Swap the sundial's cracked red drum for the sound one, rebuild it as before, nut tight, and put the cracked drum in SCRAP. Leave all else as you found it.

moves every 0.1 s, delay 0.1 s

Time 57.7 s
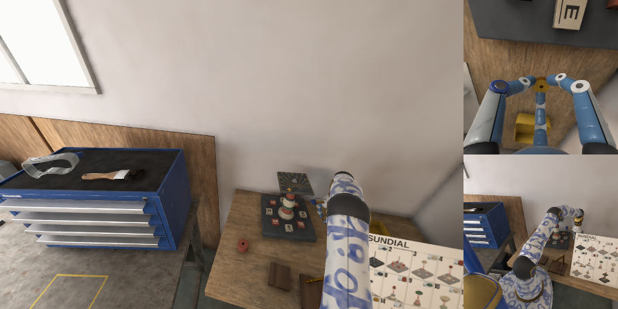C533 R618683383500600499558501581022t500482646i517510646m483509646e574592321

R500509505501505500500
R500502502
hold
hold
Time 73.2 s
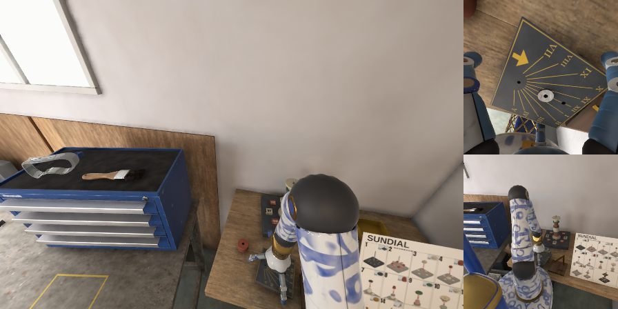C533 R541689328498600501592503461142t500402636i585549636m415549636e534552294

R500484500
R500480499
R501481500
R501489500
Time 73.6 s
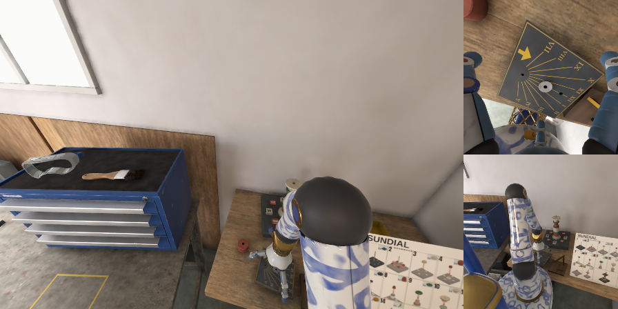C533 R541681328498600502592503461142t500402636i585549636m415549636e533548287

R500496500
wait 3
Rt500502502i497498502m502499502
Rt500507506i493496506m506496506
Rt500512509i489493509m511494509
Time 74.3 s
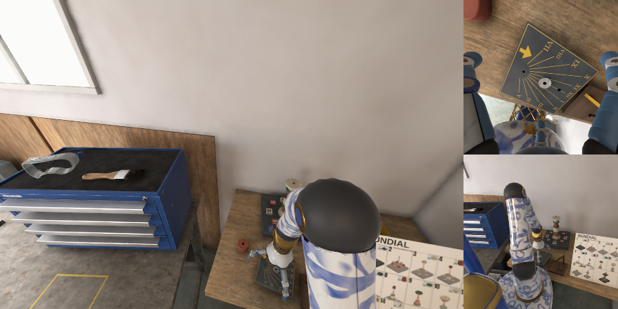C533 R541680328498600501592503461142t500403637i584549637m416549637e533547286

Rt500513509i488493509m512493509
hold
Rt500505502
hold
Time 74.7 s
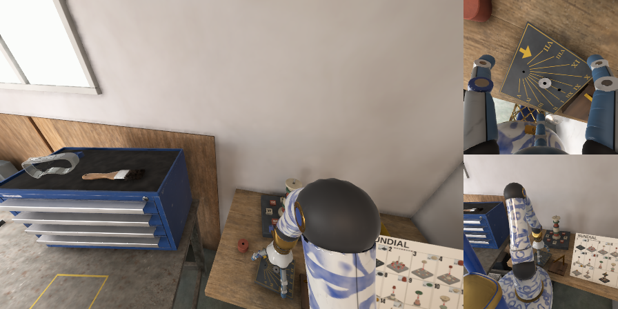C533 R541680328498600501592503461142t500417647i573542646m427542646e533547286

Rm501499500
R500499501t500503500i497498500m503498500
R501492503500497500500t500508500i492496500m508495500
R504483507500494500500t500512500i490494500m510494500
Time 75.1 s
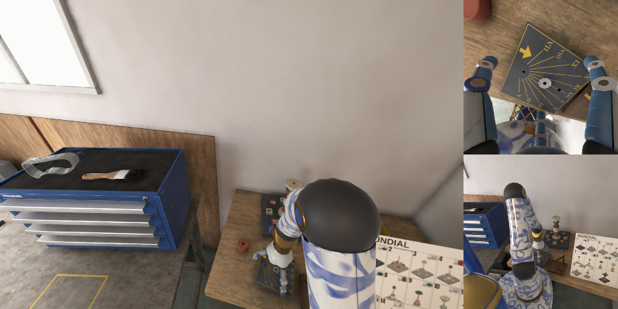C533 R541680328498600501592503462142t500420647i569540647m430540647e533547285

R508470515500487500500t500511500i490494500m510494500
R511459524500480499500t500508500i490494500m509495500
R514452530499473499500t500506500i490495500m509495500
R515450533499468499500t500505500i490495500m509495500
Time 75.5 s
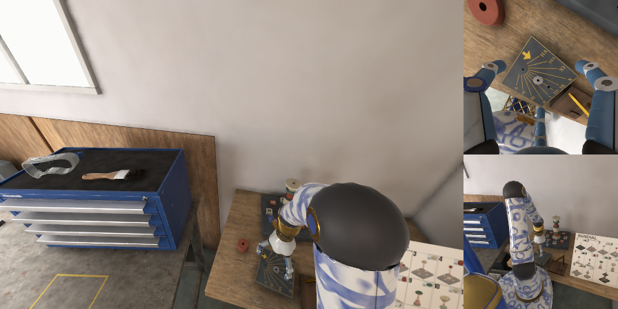C533 R545666336498600501599502484117t500433647i557533647m443533647e537544279

R517450536500464500500t500505500i491495500m509495500
R517452536500461500500t500507500i496498500m503498500
R518453538500459499500t500508500i496498500m504498500
R518455540500458499500t500508500m503498500
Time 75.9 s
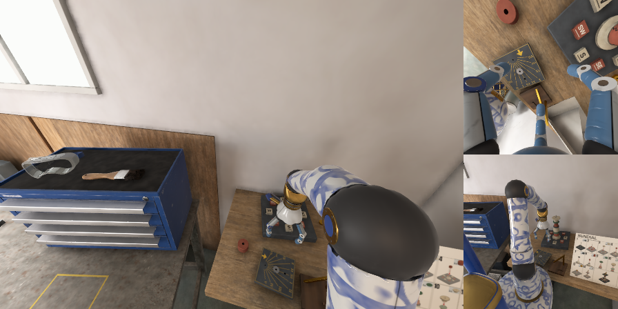C533 R552644351498600500593501538099t500440647i548528647m451528647e540544280

R519458543500459499500t500506500i486492499m514492499
R520462546500460500500t500498500i499499500m501500500
R521468549500462500500t500501500m499501500
R523475551500465500500m495503500
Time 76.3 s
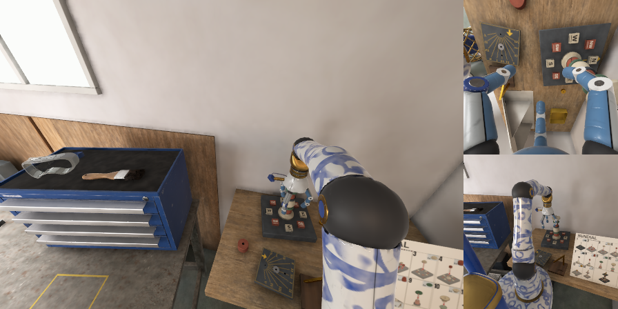C533 R560627369499600500555501583085t500445647i541524647m458525647e544551294

R523488552500470500500
R521501549500475500500
R516510536501483500500
R510512522501491500500
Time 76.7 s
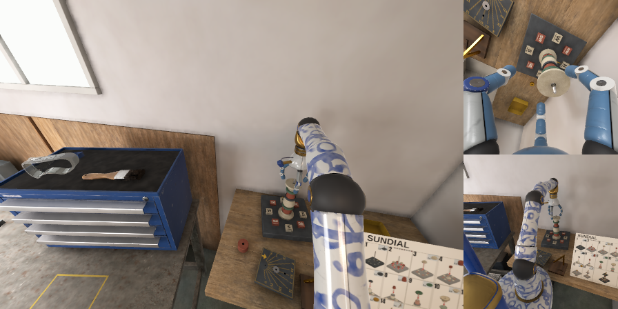C533 R569623390500600499517501599090t500447647i545526647m454527647e552568312

R504508510501496500500
hold
hold
hold
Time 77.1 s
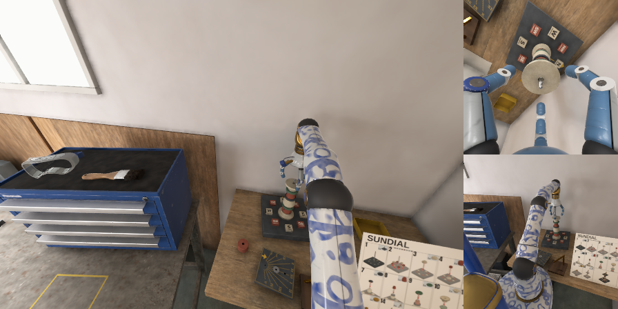C533 R571626394500600500511500599090t500447647i545526647m454527647e553572315

hold
hold
hold
R500505500
R500510500
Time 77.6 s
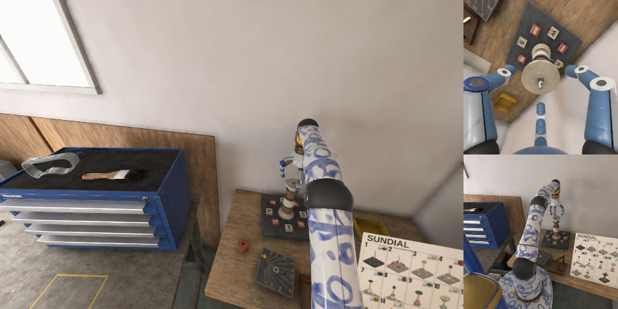C533 R571626394500600500511500599090t500447647i545526647m454527647e553571315

R500513500
R500512500
R500507500
R500502500
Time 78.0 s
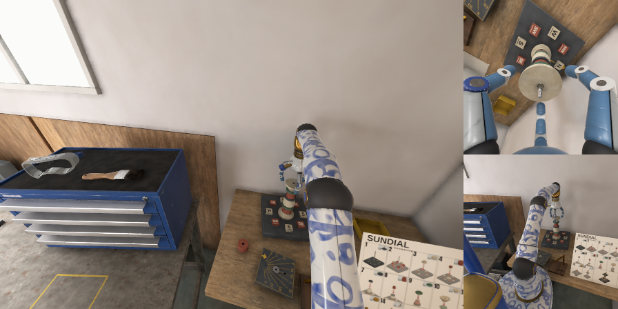C533 R571631394500600500511500599090t500447647i545526647m454527647e553571315

hold
Rt500505500i495497500m505497500
Rt500511500i491494500m509494500
Rt500511500i490494500m510494500
Rt500512500i490494500m510494500
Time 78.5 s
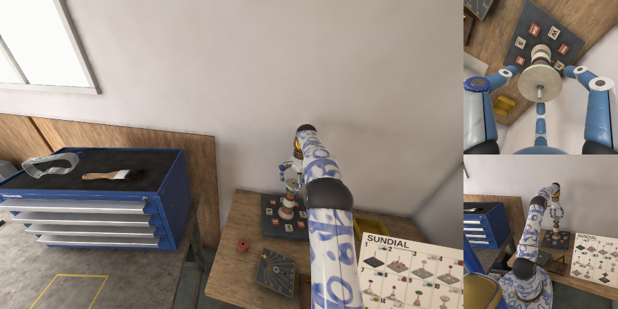C533 R571631394500600500511500599077t500454647i540523647m459523647e553571315

Rt500504499i494497499m506497499
Rt500510497i487492496m514492496
Rt500517495i478487493m523487493
Rt500519495i477487492m523486492
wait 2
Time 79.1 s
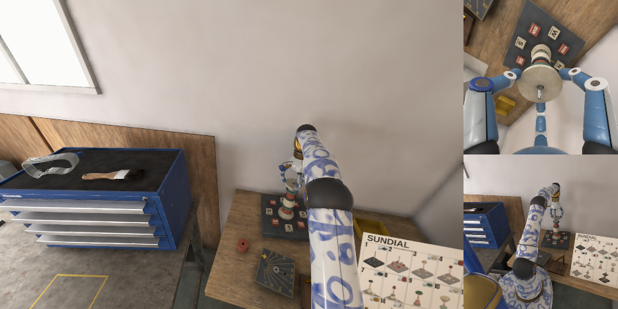C533 R571631394500600500511500599068t500458646i536520646m463521646e553571315

hold
hold
R500497500
R500492500
R500479499
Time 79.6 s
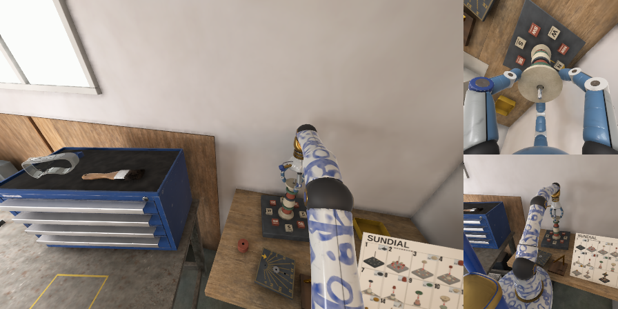C533 R571631394500600500511500599068t500458646i536520646m463521646e553571315

R500467499
R500465499501500500500
R500470499502500499500
R500473498503500499500
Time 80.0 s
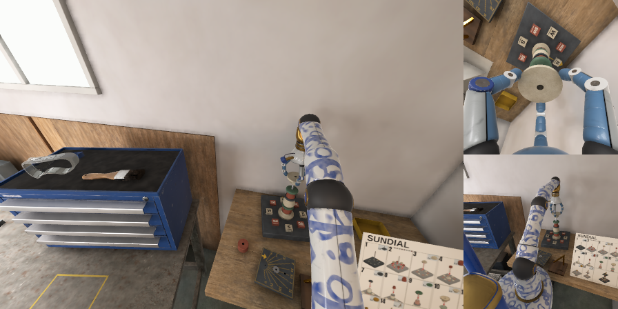C533 R571618394500600501511499599068t500458646i536520646m463521646e553572315

R501474495504500499500
R507481483
R514491469
R519505458
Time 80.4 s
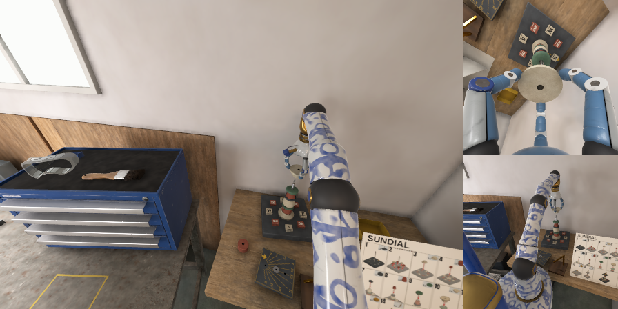C533 R574609387501600505511495599068t500458646i536520646m463521646e553562306

R521519454
R520529454499500501500
R518534457498500501500
R517538461498501500500
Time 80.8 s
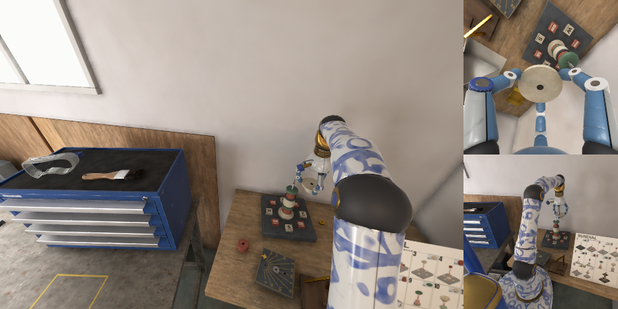C533 R581618371501600505511495599068t500458646i536520646m463521646e553549290

R516542464498501500500
R514545468e500496492
R512548471498500501500m522485493
R510550475
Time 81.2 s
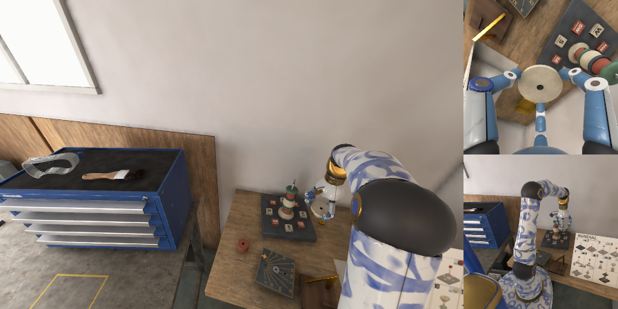C533 R588637356501600503512497599068t500458646i536520646m463521646e553547285

R510551479498501500500
R508553483
R506554486
R504553490499500500500i479486493
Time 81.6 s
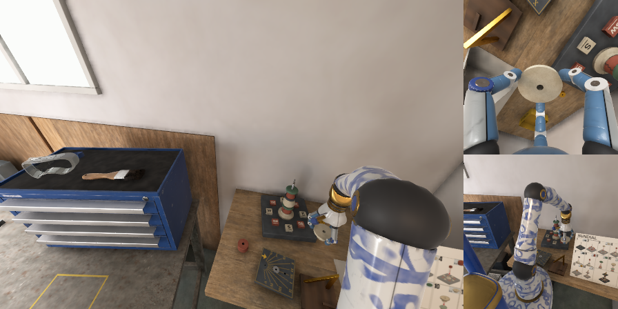C533 R592660347500600501513499599068t500457646i535521646m463520646e557551291

R503550494
R501538497
R500524498
R500510499
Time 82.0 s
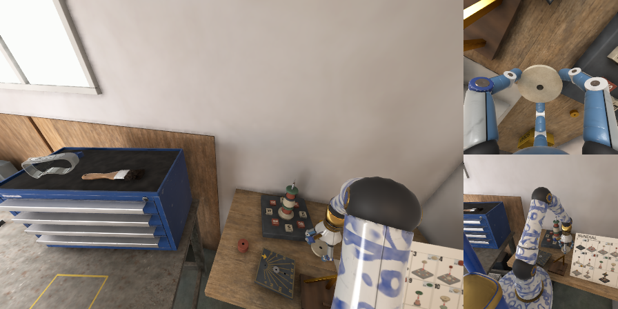C533 R593679344500600500513500599068t500457646i536520646m463520646e562557298

R500503500
hold
hold
hold
R499505501499500499500
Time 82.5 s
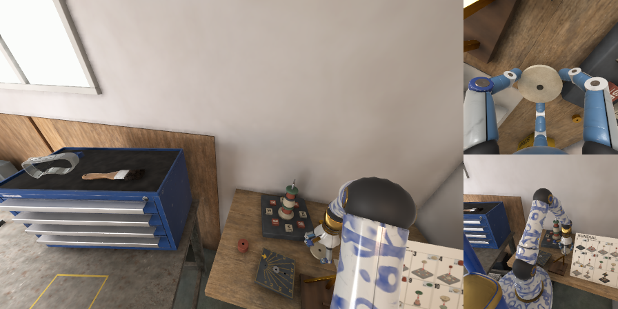C533 R593681344500600500513500599068t500457646i536520646m463520646e562558299

R499510502498501498500
R499511502
R500510500t500514497i484490495m517489495
R500506499t500505499i495496499m506496499
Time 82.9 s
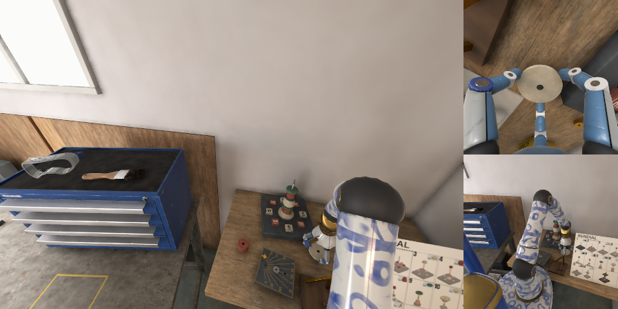C533 R593686345502600498514501599068t500457646i535520646m463520646e562560303

Rt500499500i501500500m499500500
Rt500499500i501501500m499501500
Rt500498500i502501500m499501500
Rt500498500i502501500m499501500
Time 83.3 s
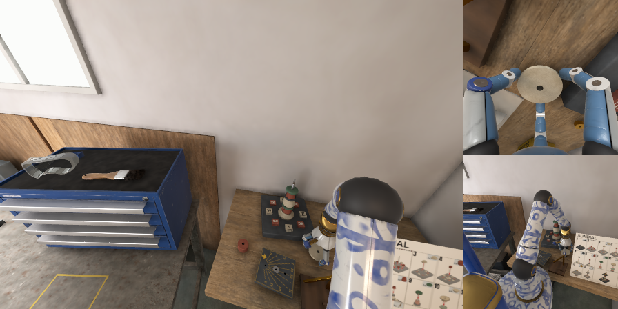C533 R593686345502600499514501599072t500455646i537521646m461522646e562561303

Rt500495500i506504500m496502500
Rt500495500i506504500m494504500
Rt500496500m495503500
Rm498502500
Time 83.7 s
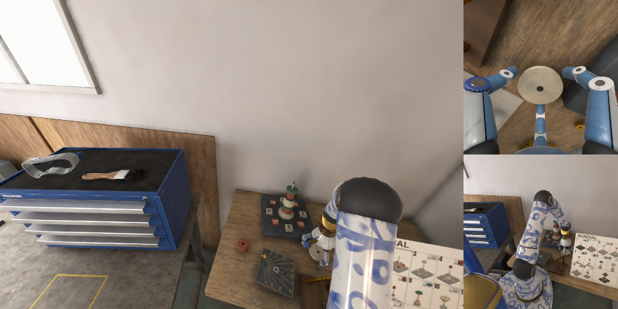C533 R593686345502600498514501599084t500450646i543524646m456525646e562561303

hold
hold
R500491500
R500481500t500503500i497499501m503498500
R500464501t500505500i495498501m505497500
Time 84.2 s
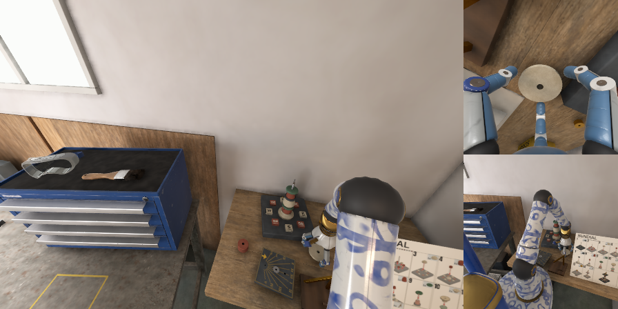C533 R593683345502600499514501599085t500450646i543525646m456525646e561559301

R499449504t500505500
R496440507i496498500m504498500
R495439511t500509499i489493498m511494498
R493439516500499500500t500501500i500499500m501500500
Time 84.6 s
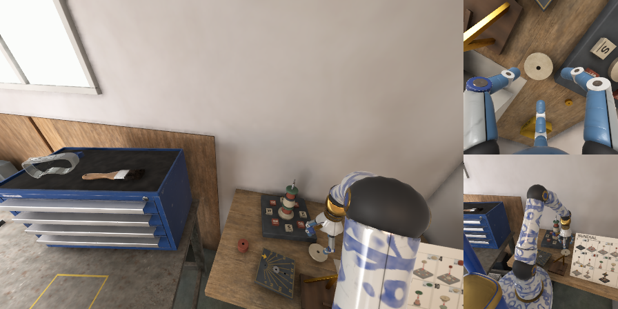C533 R591659348502600499514501599071t500456646i537522646m462522646e556550290

R492440520
R490443524i505503501
R487444529500500501500
R485448534
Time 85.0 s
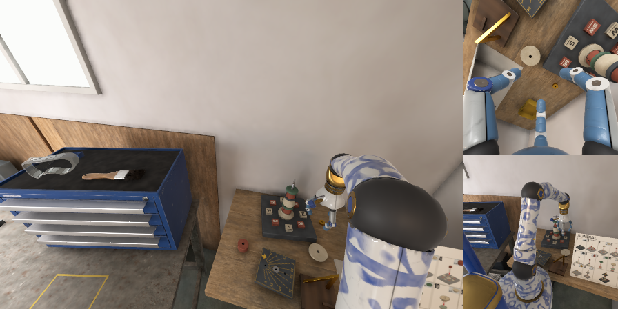C533 R587634358502600499513500599073t500456646i538522647m462522646e553548287

R483452538500499501500
R481459544
R479468549
R477487552
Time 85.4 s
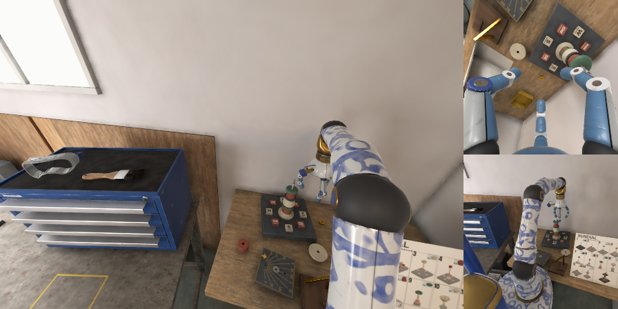C533 R579616376501600499512501599073t500455646i539522647m462523646e553555299

R477506553
R482530542501499501500
R488546527
R493543513
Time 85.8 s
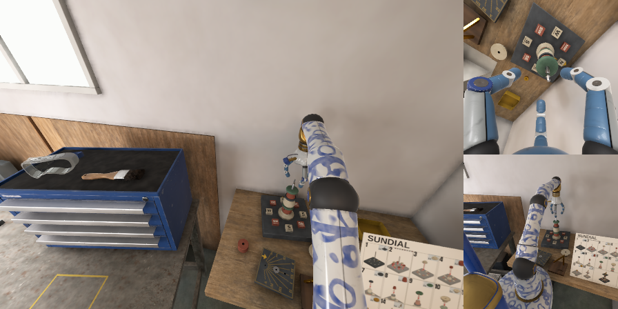C533 R572626392500600499511501599073t500455646i539522647m462523646e553570314

R497530506
R500515501
hold
hold
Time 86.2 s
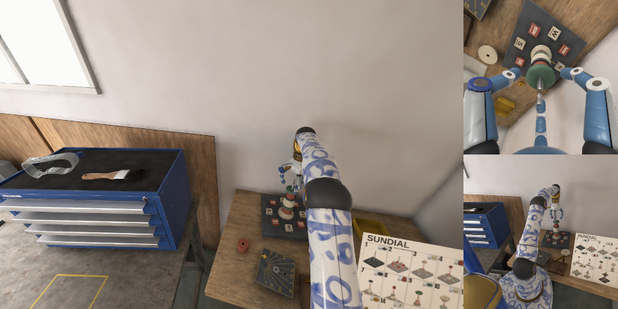C533 R571634394500600500511500599073t500455646i539522647m462523646e552571315

hold
hold
R500506500
R500513500
R500516500
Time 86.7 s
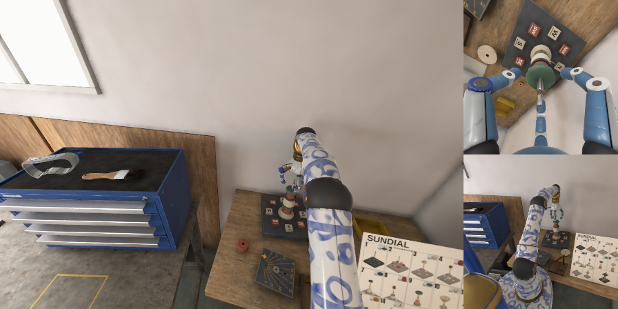C533 R571636394500600500511500599073t500455646i539522647m462523646e552571315

R500514500
R500508500
hold
R500500499
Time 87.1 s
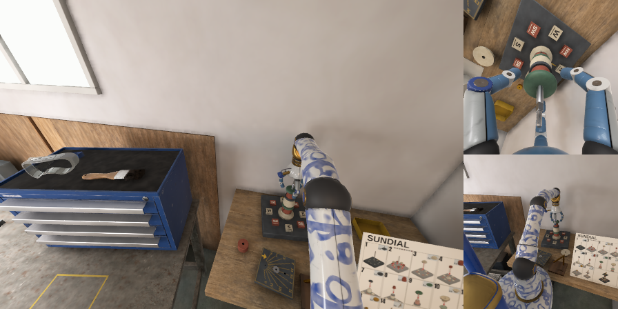C533 R571640394500600500511500599073t500455646i539522647m462523646e552571315

Rt500503500i498498500m502498500
R500500500t500508500i493496500m507496500
Rt500512500i490494500m510494500
Rt500511500i490494500m510494500
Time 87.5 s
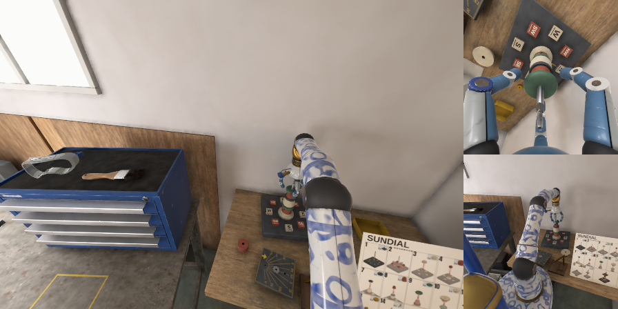C533 R571641394500600500511500599065t500460646i535520647m465520646e552571315

Rt500503499i495497498m505497499
Rt500506498i491495497m509495497
Rt500511496i485492494m515491494
Rt500512497
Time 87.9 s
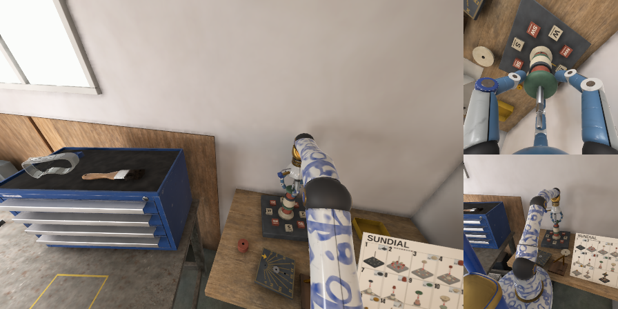C533 R571641394500600500511500599053t500465646i529517646m470517646e552571315

Rt500512497
hold
hold
Rm514491495
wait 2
R500497500
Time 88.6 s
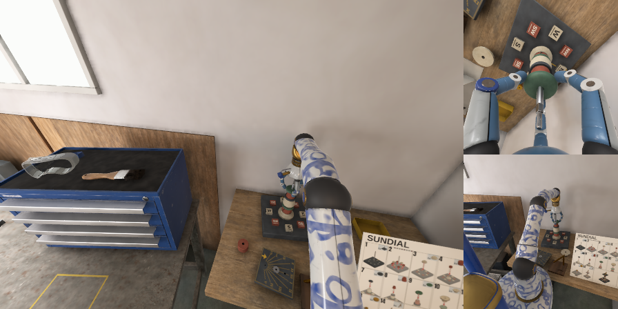C533 R571641394500600500511500599052t500466646i529517646m470517646e552571315

R500493500
R500486499
R500479499
R501472499
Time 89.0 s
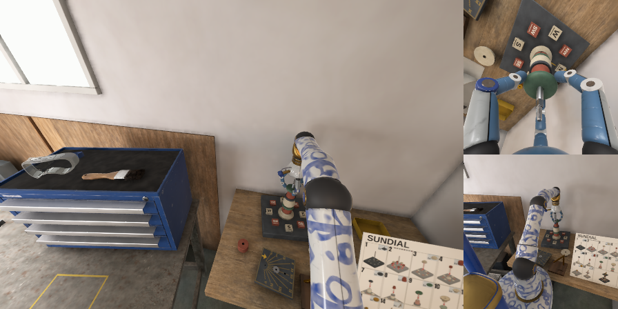C533 R571636394500600500511500599052t500466646i529517646m470517646e552571314

R501469500
R500470500
R500473499
R500473499501500499500i487492496
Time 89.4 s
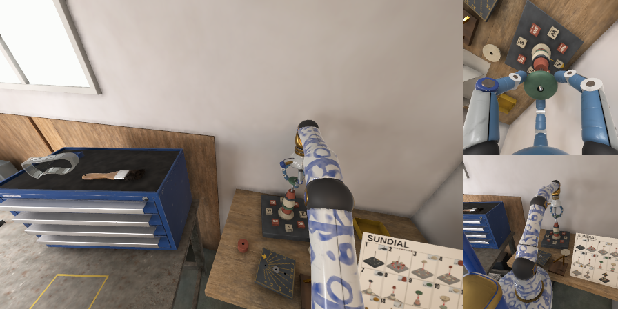C533 R571624394500600500511500599052t500466646i529517646m470517646e553572315

R503474499502500499500
R515480497502502500500
R531491494501504500500
R543509492500507500500
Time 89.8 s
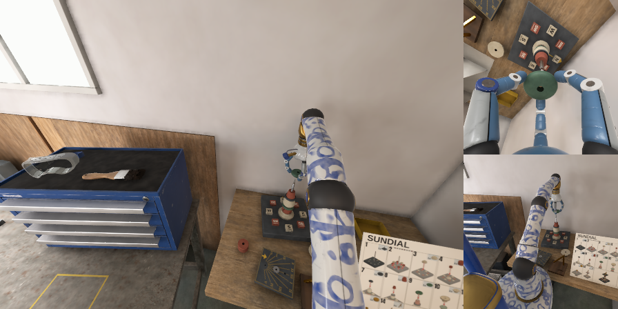C533 R576614393501600503513497599052t500466646i529516646m470517646e557572315

R546526492499509500500
R545537492498511500500
R542542493499512500500
R538545493500512500500
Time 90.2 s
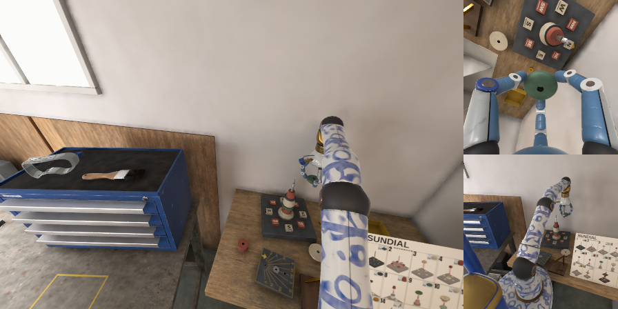C533 R597629389500600501529499596052t500466646i529516646m470517646e564574314

R535547493500512500500
R531549494500513500500e510513505
R529551495500513499500
R526552496500512499500
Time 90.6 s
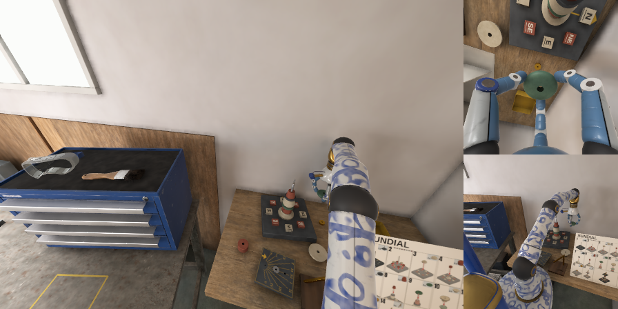C533 R609647387500600500545500589052t500466646i529516646m470517646e570580316

R525552496501510500500
R522552496501509500500
R518549496500508499500
R513538498500505499500
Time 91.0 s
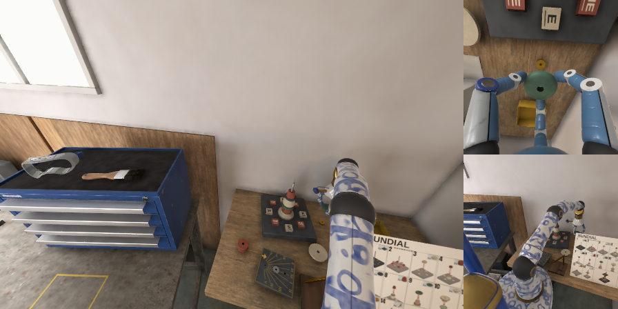C533 R619670385500600500558500581052t500466646i529516646m470517646e576591319

R508524499500503500500
R504511499
R501503500
R500499500501500499500
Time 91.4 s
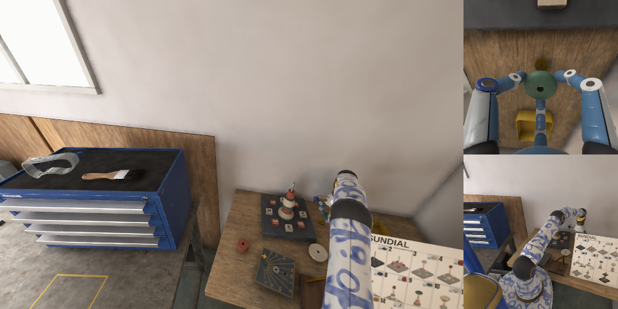C533 R623680384500600499561501579052t500466646i529516646m470517646e578595320

hold
hold
hold
R495505501499500500500t500512496i488492496m514490495
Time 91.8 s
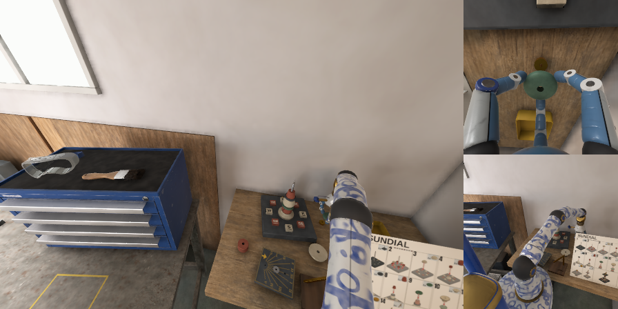C533 R623679384501600500562499579052t500466646i529516646m470517646e577594320

R491511502497500501500
R488515503497499501500
R489517503497500501500
R493514502498500500500
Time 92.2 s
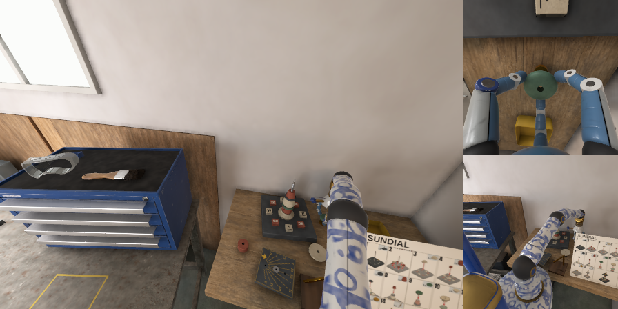C533 R619685385500600497561503579052t500466646i529516646m470517646e576599322

R497510501t500509497i491494497m511492496
R499505500t500503499i497498499m504497499
Rt500499500i501500500m499500500
Rt500499500i501501500m499501500
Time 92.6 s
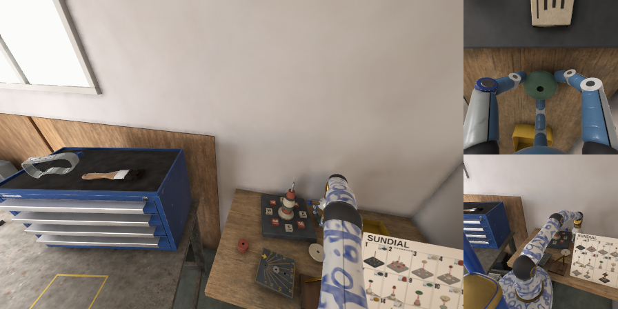C533 R617688385500600495561504579053t500465646i530516646m470517646e576601323

Rt500499500i502501500m498501500
Rt500498500i502501500m498501500
Rt500494500i505503500m495503500
Rt500494500i505504500
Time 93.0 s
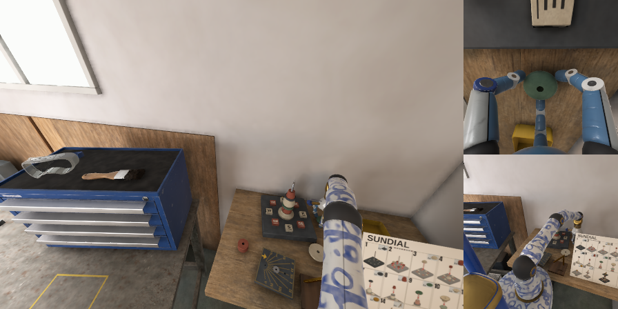C533 R617688385500600495561504579058t500463646i532518646m467518646e576601323

hold
hold
Ri502501501
Rm499501501
hold
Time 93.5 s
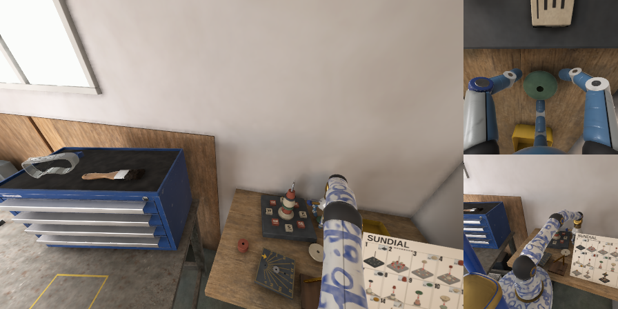C533 R617688385500600495561504579070t500458646i537522647m463521647e576601323

hold
R500490500
R498479499t500502501i497499500m503499500
R488469492500498500500t500504501i495497500m505498500
R476462485500495500500t500505501m505497500
